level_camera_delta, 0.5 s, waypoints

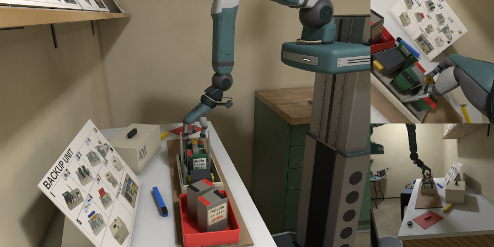R 15 441 1015, 0 100 1, -97 0 -26, 14, tips 17 27 124, 15 68 125, 7 45 69. Camera 587, -2 35 94, 100 5 0

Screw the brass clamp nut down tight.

R500501501499501500486t487512499i513489499m500500499
